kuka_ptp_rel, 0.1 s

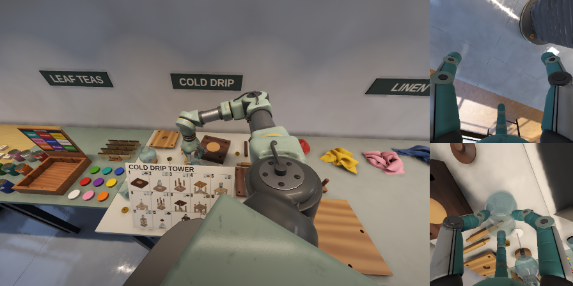R joints 75 68 -94 101 -124 87 132, 437 -419 115, 0 0 -100, 54 84 0, 44, tips 0 -31 146, 25 14 146, -26 15 146. L joints 110 26 68 127 33 109 79, 96 539 373, 0 0 -100, 0 -100 0, 142, tips 0 82 147, 71 -41 147, -71 -41 147. Torso joints 418. Base. Head -57 43. Camera 71 -70 698, 40 -61 -69, -84 -55 0

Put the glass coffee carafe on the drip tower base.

R: PTP_REL {A1 1.84, A2 2.01, A3 0.05, A4 -1.14, A5 0.84, A6 1.69, A7 -3.59}
R: GRIP(28.9)
